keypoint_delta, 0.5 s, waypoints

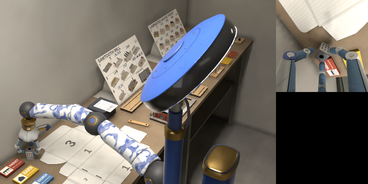R -530 1139 1317, -17 98 10, -1 10 -99, 49, tips 0 -33 146, 28 16 146, -28 16 146. Base. Camera 1180, -1 53 85, 100 1 0

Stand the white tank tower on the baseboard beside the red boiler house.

R500504500499501487499499513t500505500i494496500m506496500 B500500500
